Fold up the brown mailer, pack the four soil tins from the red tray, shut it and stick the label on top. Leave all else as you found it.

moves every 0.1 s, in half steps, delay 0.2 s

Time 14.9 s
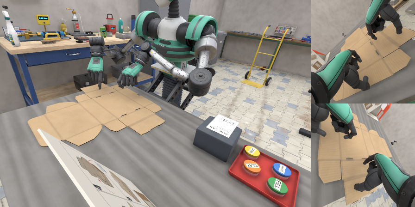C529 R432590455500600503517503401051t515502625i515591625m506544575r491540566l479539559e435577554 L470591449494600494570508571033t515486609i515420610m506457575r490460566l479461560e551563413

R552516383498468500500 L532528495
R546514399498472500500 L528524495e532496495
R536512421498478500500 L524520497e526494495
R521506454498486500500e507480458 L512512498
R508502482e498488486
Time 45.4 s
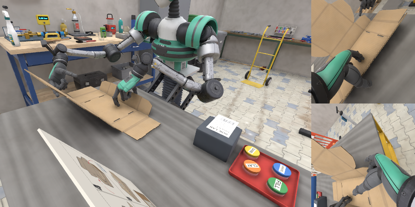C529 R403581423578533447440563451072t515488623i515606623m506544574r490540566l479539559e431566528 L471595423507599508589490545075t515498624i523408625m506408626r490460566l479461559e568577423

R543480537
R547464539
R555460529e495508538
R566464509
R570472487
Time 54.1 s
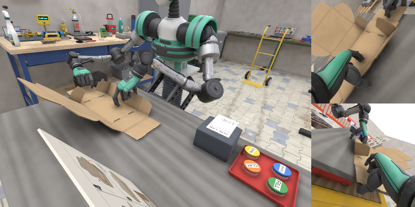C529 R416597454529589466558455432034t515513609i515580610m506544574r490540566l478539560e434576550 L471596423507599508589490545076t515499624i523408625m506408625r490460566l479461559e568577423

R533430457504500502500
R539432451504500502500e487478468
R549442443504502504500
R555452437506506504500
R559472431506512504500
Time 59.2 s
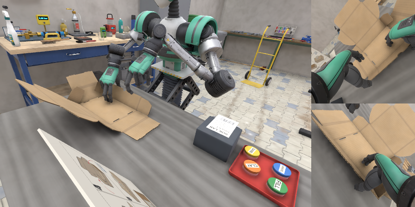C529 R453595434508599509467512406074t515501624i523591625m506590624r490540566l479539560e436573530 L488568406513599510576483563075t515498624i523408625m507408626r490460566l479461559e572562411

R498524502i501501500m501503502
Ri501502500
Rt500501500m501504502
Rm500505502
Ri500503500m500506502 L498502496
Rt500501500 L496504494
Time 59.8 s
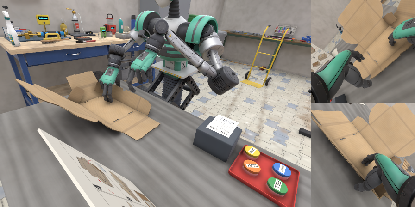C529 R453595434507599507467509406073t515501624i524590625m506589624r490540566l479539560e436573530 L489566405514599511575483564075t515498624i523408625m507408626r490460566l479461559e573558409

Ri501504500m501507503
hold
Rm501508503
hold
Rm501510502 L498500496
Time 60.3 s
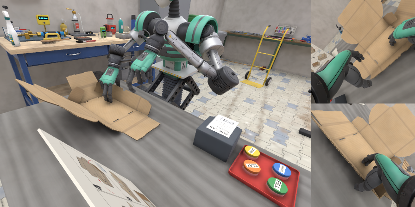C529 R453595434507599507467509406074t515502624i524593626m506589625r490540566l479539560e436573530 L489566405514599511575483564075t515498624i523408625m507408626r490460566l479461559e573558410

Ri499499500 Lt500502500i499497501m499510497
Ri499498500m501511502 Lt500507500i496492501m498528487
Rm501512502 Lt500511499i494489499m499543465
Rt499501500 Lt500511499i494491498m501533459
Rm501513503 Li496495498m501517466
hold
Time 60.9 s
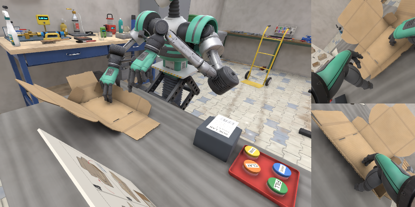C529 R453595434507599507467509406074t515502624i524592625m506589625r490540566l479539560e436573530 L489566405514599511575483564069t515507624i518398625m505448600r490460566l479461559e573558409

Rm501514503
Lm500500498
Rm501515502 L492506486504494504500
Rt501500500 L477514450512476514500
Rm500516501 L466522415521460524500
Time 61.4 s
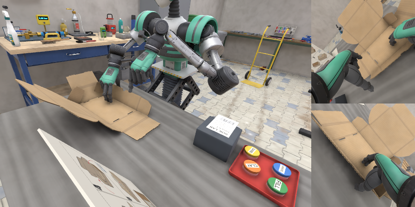C529 R453595434507600507467509406073t515502624i524592625m506589626r490540566l479539560e436573530 L489566405513599511575483564070t515512623i515398625m506457575r490460566l479461559e573558409

L462532395529450535500
Rm501517501 L462540391535448539500
L460546391541452539500
Rm501518500 L458554397545454537500
L456564409553458531500
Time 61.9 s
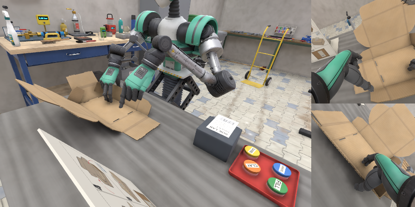C529 R453595434507600507467509406073t515502624i524592625m506590626r490540566l479539560e436573530 L480573384481592533551481584070t515512623i515398625m506456575r490460566l479461559e573563412

Rm501518500 L459568433559464525500
L474564481562470517500
Rm501519501 L496546522552478511500
L515506540530490505500
Rm501520501 L525472543
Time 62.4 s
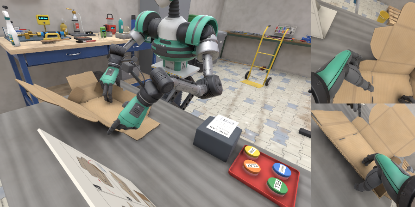C529 R453595434507599507467509406073t515502624i524592625m506590625r490540566l479539560e436573530 L470587371448561561531447579070t515512623i515398625m506456575r490460566l479461559e563569416

L521456548502500500500i500496499
Rm501520500 L509456556
Rm502521500 L489460562i500497499
L469470563
L447486555
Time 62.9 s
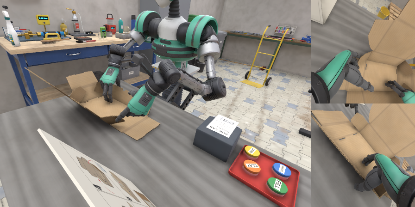C529 R453595434507599508467509406074t515502624i524592625m506590625r490540566l479539560e436573530 L475578385445555563529442576072t515512623i515393623m506456575r490460566l479461559e570573420

L433500541i500502501
L430514523
L434524509i501502501
L444532497i501502501
L464524491i501502501
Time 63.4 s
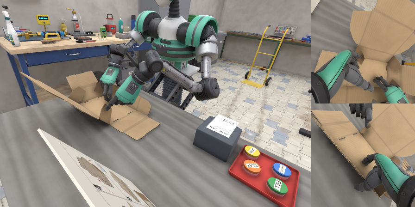C529 R453595434507599508467509406074t515502624i524592625m506591625r490540566l479539560e436573530 L461576396446555564530442576072t515512623i515393623m506456575r490460566l479461559e563575421

L506496490
L544472483
Rm501521500 L565468465
L567480457502498498500
L569494467508488494500i500499500
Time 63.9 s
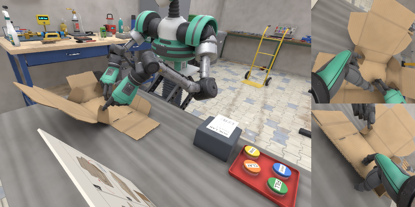C529 R453595434507599507467509406074t515502624i524592625m507591625r490540566l479539560e436573530 L461576395446555564530442576071t515512623i516395624m506456575r490460566l479461559e560574421

L574508492514474490500
L586518522520458484500
L595524544524446483500
L599528552528442485500
L597528554528442491500
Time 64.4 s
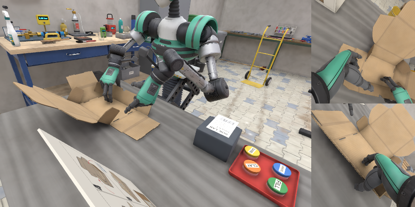C529 R453595434507599508467509406074t515502624i524592625m506591625r490540566l479539560e436573530 L482575393436553556508432573071t515512623i516396624m506456575r490460566l479461559e575575422

L591526562530446499500
L569520571532452509500
L520514574530462515500
L475504555522476516500
L452490509512494510500
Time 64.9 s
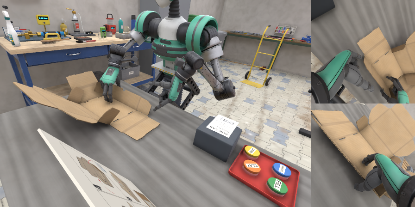C529 R454595434507599508467509406074t515502624i524592625m506591625r490540566l479539560e436573530 L503580409415542532477416549071t515512623i516396624m506456575r490460566l479461559e595584444

L449480467502508502500
L443476451496518498500
L433476463492522496500
L422480486490522496500
Rm501518500 L420488510490516496500i500499500
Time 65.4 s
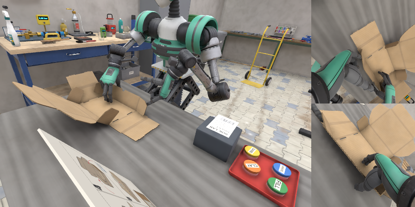C529 R453595434507599508467509406075t515502624i524592625m506592625r490540566l479539560e436573530 L491576408414536535482413545071t515512623i515395624m506456575r490460566l479461559e587586442

Rm501518501 L429496535490508498500
L445502553492502498500
L461508561492500498500
L475514559494500500500
Rm502517501 L489518554
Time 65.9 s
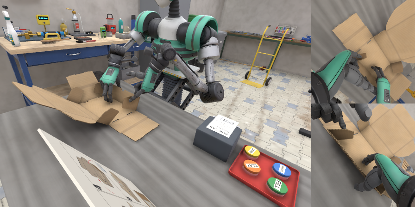C529 R453595434507600507467509406075t515502624i524592625m506593625r490540566l479539560e436573530 L475574416419543540483418555072t515512623i515393623m506456575r490460566l479461559e574583432

L497514534i500502501
L502496490
Rm501516501 L509482452504502500500
L523478434506500500500
L537482437508500500500
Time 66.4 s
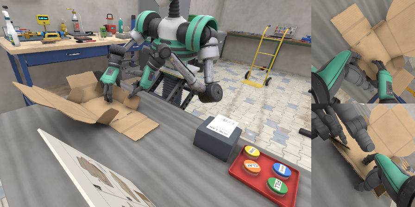C529 R453595434507600507467509406075t515502624i524592625m507593625r490540566l479539560e436573530 L474574423419543539484419557071t515512623i516395624m506456575r490460566l479461559e574585435

L551486441508500502500e536488489
Rt499500500 L551488451508500502500i500499500e546482489
L531494471e532486491
Rt499499500m501516501
L496504496
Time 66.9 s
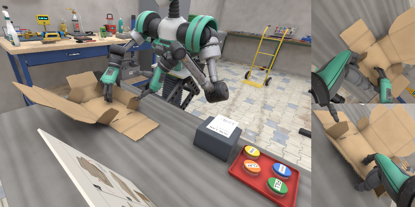C529 R453595434507600507467509406075t515502624i524592625m506592625r490540566l479539560e436573530 L485570410418540541485415551071t515512623i515395624m506456575r490460566l479461559e580582431

hold
hold
Rt500501500
hold
Rm501515501 L496504494
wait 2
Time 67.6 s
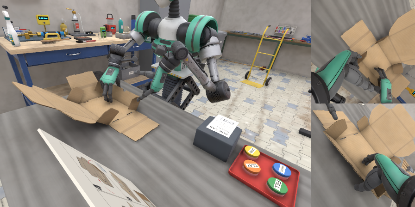C529 R453595434507600507467509406075t515502624i524592625m506592625r490540566l479539560e436573530 L485570409418540542485415551071t515512623i515394624m506456575r490460566l479461559e581581430

hold
hold
Le512490492
Rt501501501 Le532472479
Le545458469
Le547450469
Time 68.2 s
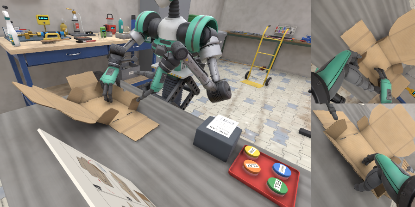C529 R453595434507600507467509406075t515502624i524592625m506592625r490540566l479539560e436573530 L485570409418540541485416551072t515512623i515394624m506456575r490460566l479461559e582580430

Le545448471
Rt500504500i500498500m500501501r500500499 Le537450475
Rt500510500i500494500m500495500r500500497l500501498
Rt500517500i500491501m500491500l500500497
Rt500511500i500495501m500494501r500500497l501500497
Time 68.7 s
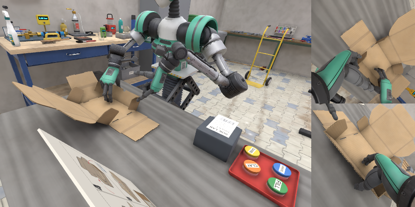C529 R453595434507600507467509406073t516504625i523591625m506592625r490540566l479539559e436573530 L485570409418540541485416551072t515512623i515394624m506456575r490460566l479461559e593568422

Rt500506499i500493500m500492501r500500497l501500497
Rt500501499r500500497
R502520508508500498500t500499500r500500497l500500498 L500502496496504502500t500493502i500508502
R504510508500502504500m500493501r500501498l500501498 L508508484480524508500t500487502i500513502
R506500506490502510500t499498500i500496500l500501499 L517516472462544513500t500485500i500516498
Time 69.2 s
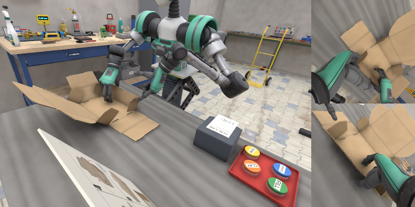C529 R453595433507600507467509406056t516516624i524585625m506588624r491540561l479539555e436573530 L485570409418540542485415551071t515512623i515395624m506456575r490460566l479461559e594567422

R504488502482504516500t499490500i500507500m500507501r499501501l500501501 L521520466454556517500t500490497i500512493
R506478498478504518500l500500502 L521522466452558519500t500492493i500509489
R508478496478506520500t500495500i500503500m500503500r500500504l500500504 L521522470452558519500t500494491
R508482494476508517500t500495500i500504500m500504500r500500504 L521522472450558521500t500497494i500504492
R508486494476508517500t500496500i500503500m500503500 L521522474450558521500t500496491
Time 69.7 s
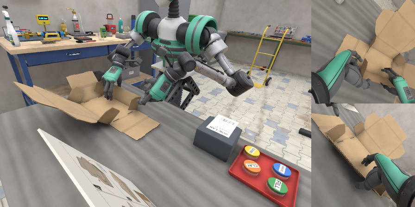C529 R454593433495600493464492407068t515506625i524589625m506589626r490541561l479540555e436575534 L490575402434547558522438575041t515492620i516417616m506456575r490460566l479461559e600566425

R506488494476506517500r500500502l500500502 L522524476452556523500t500496499i500502500m500500499
R508486494476506519500 L522524478452556523500t500490498i501507499m500500497r500499498l500499499
R508486494476508517500l500499501 L524522479452558523500t500499497i500500499m501500500r500500501l500500501
R506486494478506516500r500499501 L524522479452558523500t500502496m500500501r500500501
R504484494482506512500 L524522479451558525500
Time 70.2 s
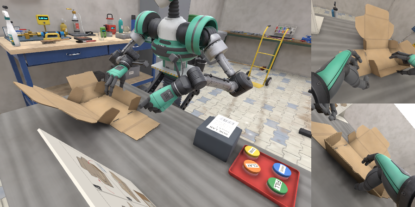C529 R455588430478594473462466414074t515502625i524592625m506592625r490541565l478540559e438577538 L496581396454563563569481569028t516483613i516424611m506456573r490460565l478461559e603569429

R500484492488504510500 L526522479451556527500
R498482492492504506500 L526522479449556527500
R496482492 L524524477449554527500
R494480492502502498500e492490484 L522524476449554527500
R492480492506500496500 L519526474449554527500
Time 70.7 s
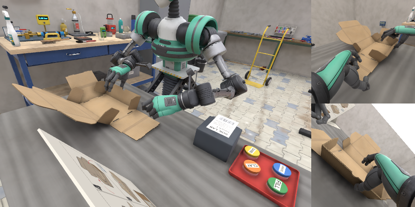C529 R455584428469587462461452421075t515502625i524592625m506592625r490540566l478539559e440579538 L503587390467579552594522526034t516487610i516420610m506456574r490460566l478461560e598572429

R492480492506500494500 L513528474447552529500
R494480492504500494500 L499530474447550529500
R494480492504500496500 L486528478449546527500
R496486496 L486518486466528517500
L494508496486510508500
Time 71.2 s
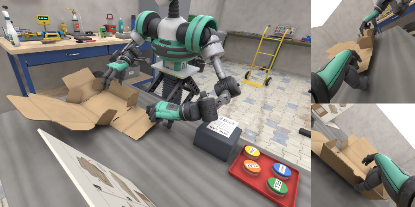C529 R454579426472590466460457419075t515502625i524592625m506592625r490540566l478539559e439577533 L505595382464589529583545467034t516487610i516420610m506456574r490460566l478461560e589574426

hold
L502498500500500500500
hold
L500500500
hold
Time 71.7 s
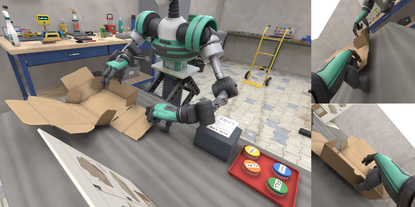C529 R453577426472590466459457419075t515502625i524592625m506592625r490540566l478539559e439576532 L504597381461589522577545456034t516487610i516420610m506456574r490460566l478461560e586574424

L502500502
R502498502 L502498506
hold
R502500502 L502498502
hold
hold
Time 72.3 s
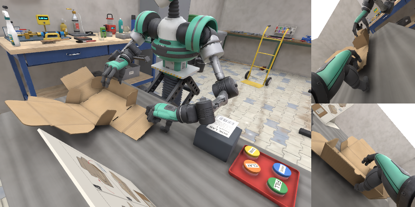C529 R453577426472590467459457419075t515502625i524592625m506592625r490540566l478539559e439576532 L504597382461589522578545456034t516487610i516420610m506456574r490460566l478461560e586574425

hold
Le512486492
Le528468483
Le536456477
Le534454477
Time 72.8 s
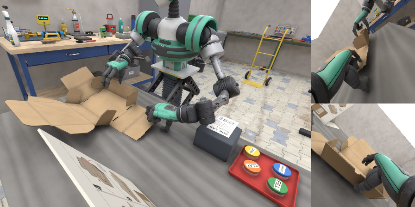C529 R453578426472590467459457419075t515502625i524592625m506592625r490540566l478539559e439576532 L504596382461589522578545456034t516487610i516420610m506456574r490460566l478461560e587573424

Le528452479
Le520464484
hold
hold
hold
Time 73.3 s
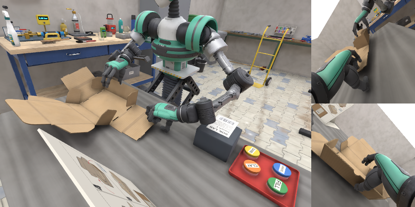C529 R454578426472590467459457419075t515502625i524592625m506592625r490540566l478539559e439576532 L505596382461589522578545456034t516487610i516420610m506456574r490460566l478461560e595562419

hold
L486500514
L473500527
L467502533
R500502502 L469500531500498500500
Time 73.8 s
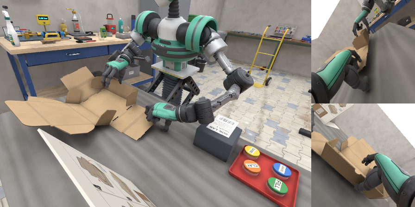C529 R454578426472590467459457419075t515502625i524592625m506592625r490540566l478539559e439576532 L503597383461589522578545456034t516487610i516420610m506456574r490460566l478461560e595562419

R508518510498498502500 L480500520
R514536520
R509544524508494494500
R500542522524490485500 L500498500
R490536518535488475500e484482500
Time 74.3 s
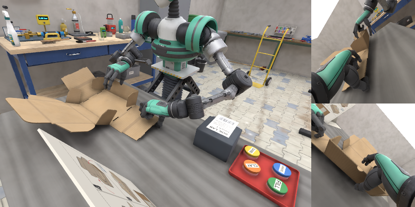C529 R455582429472590466461457419075t515502625i524592625m506592625r490540566l478539559e439578535 L498597388461589522578545457034t516487610i516420610m506456574r490460566l478461560e595564420

R488532514541486471500
R488532510543486469500
R490536508541488471500
R490536502535494475500
R492532496526498479500 L498496502
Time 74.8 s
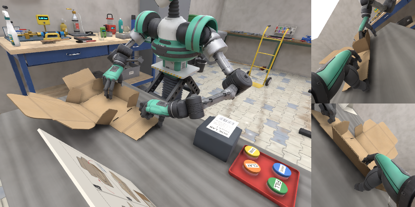C529 R454593434497600495465494406075t515502625i524592625m506592625r490540566l478539559e436575535 L498597388461589522578545457034t516487610i516420610m506456574r490460566l478461560e595564420

R496522496514500486500 L492476504t500499500
R500524502508500494500 L482454504
R500526504m500503502 L472436507498500498500
L462430515e490478480
Ri501502500 L451428525498500496500
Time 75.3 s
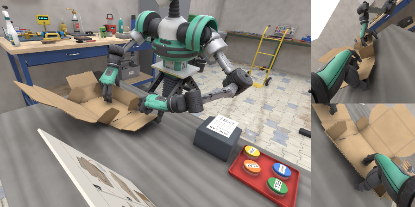C529 R453595433508599507467510406073t515502625i523591625m506590624r490540566l478539559e437573530 L496590389461589522578545456034t516487610i516420610m506456574r490460566l478461560e594563419

Rm501504502 L443432531t499499499
L431440539498498494500
Ri501503500m501505503 L425452542498494494500
L423468542496486494500
Rm500506503 L427484538496480494500
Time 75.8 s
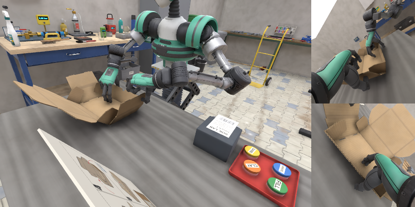C529 R453595433507599507467509406073t515502625i524590625m506590624r490540566l478539559e437573530 L482573398465591520580540456034t515487609i516420610m506456574r490460566l478461560e588559414

L433496535498480494500
Rm500507503 L445502525498484496500
L492502500500498500500
Rm501508503 L543498473502512506500
Ri500499500m500509503 L571490453504518506500
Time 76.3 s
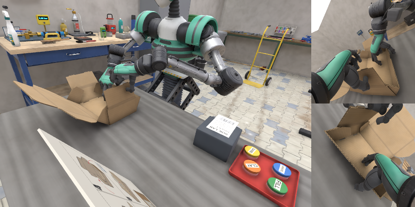C529 R453595433507600507467509406074t515502625i524593625m506590624r490540566l478539559e437573530 L466571406467594512588535467033t515487609i516420610m506456574r490460566l478461560e579559411

L573480450504518506500
Rm501510503 L571470449502514504500e534476499
Rm501510503 L565468453502510504500e532474497
L541478467502506502500
Rm501511503
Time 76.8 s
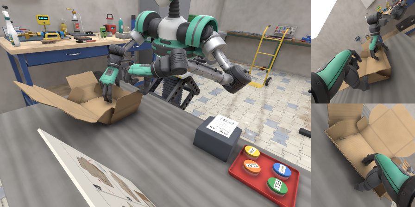C529 R453595433507600507467509406074t515502625i524592625m506590625r490540566l478539559e437573530 L484565396464592518581540457033t515486609i516420610m506456574r490460566l478461560e587556412

Rm501511502
hold
Rm501512502
hold
Rm501513502
L496502492
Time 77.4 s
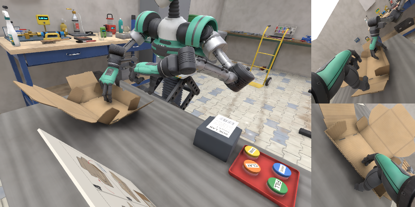C529 R453595433507600507467509406074t515502625i524592625m506590625r490540566l478539559e437573530 L487563393464591520579541455033t515486609i516420610m506456574r490460566l478461560e589554411

hold
Rm501514501
hold
hold
Rm500514501 Lt500501501i500499500
Rm500514501 Lt501505505i499492503m500499506r500500502
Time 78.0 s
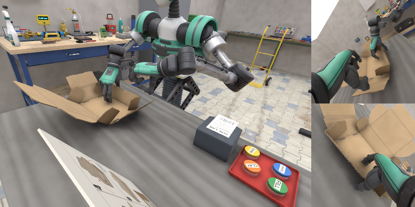C529 R453595434507600507467509406074t515502625i524592625m506591625r490540566l478539559e437573530 L487563393464591520579541455033t515486609i516420610m506456574r490460566l478461560e588554411

Rm500515501 Lt501519510i501475504m499486526r499499514l501501507
Lt501533507i503463500m498450540r497473543l499490532
Lt500541493i505465494m498429528r497430543l494454544
Rm501515502 Lt497530488i505479494m499435507r498414518l490418517
Lt499515490i503488495m500464494r500439494l491430493
Lm500482493l497465482
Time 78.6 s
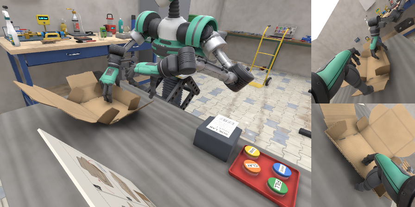C529 R453595434507600507467509406075t515502625i524592625m506591625r490540566l478539559e437573530 L487563393464591520579541455096t516520617i518382612m504410616r487432611l477449596e589554411

Rm501516501 Lt501502497r501492495l501491491
L492502494506494498500t500497503i500503503m500501503r500502503l503502502
L478502488522472488500t500491508i500509508m500510509r500509508l502502502
Rm502516501 L464504479538450477500t500489509i500512510m500511510r500511509
L459504475547438473500t500494505i500503502m500501500r500506504l500502502
